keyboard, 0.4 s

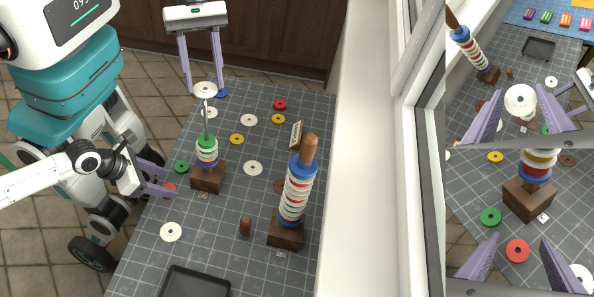R -146 823 575, 58 77 27, 42 0 -91, 68. L -37 532 629, 14 77 -62, -97 0 -22, 55. Base. Camera 870, 0 76 65, 100 0 0

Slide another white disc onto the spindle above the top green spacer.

L> a3 f2 s9 x10
